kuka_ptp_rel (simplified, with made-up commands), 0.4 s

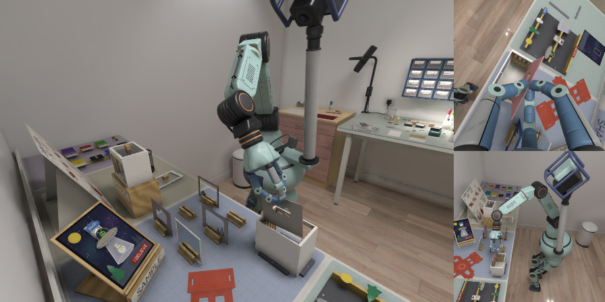R joints -37 21 93 35 49 7, 379 440 195, -10 55 -83, 99 15 -2, 0, tips 0 -10 146, 6 4 145, -6 4 146. Torso joints 277. Base. Camera 758 742 534, -54 -74 -40, -80 60 -3

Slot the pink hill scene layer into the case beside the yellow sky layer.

PTP_REL {A1 -2.31, A2 2.10, A3 -2.41, A4 -6.59, A5 -0.03, A6 6.50}
